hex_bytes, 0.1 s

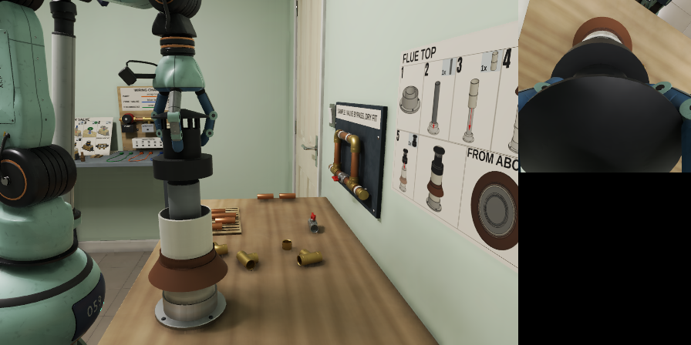R -143 84 653, -1 100 0, -2 0 100, 63, tips 0 -47 146, 31 20 146, -31 18 146. Base. Camera 429, 0 22 98, 100 1 0

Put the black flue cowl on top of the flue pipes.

80B7F08667E08037FFA9C800800800800800800800800800800800800
